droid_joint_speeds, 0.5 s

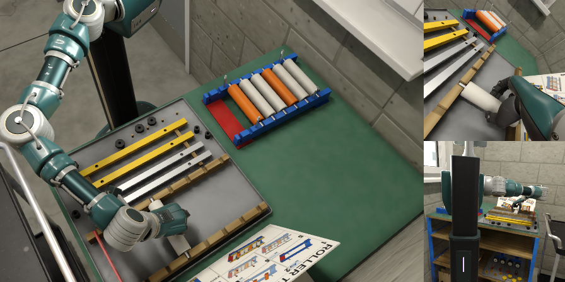R joints 69 72 -75 69 122 -74 -79, 520 -427 45, -1 0 -100, 38 93 0, 34, tips 15 22 124, 24 71 126, 6 71 126, -10 41 66, -21 39 59. Torso joints 638. Base. Camera 746 -657 1013, -25 45 -86, 83 55 5

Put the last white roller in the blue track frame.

[0.06, 0.02, 0.03, 0.03, -0.03, -0.07, 0.07, 0.83, 0.008, 0.057, -0.024, -0.004, -0.035, -0.011, -0.002, -0.034, -0.013, 0.000, 0.000, -0.009, 0.001, 0.000, -0.006, 0.000, 0.000, 0.000, 0.000]
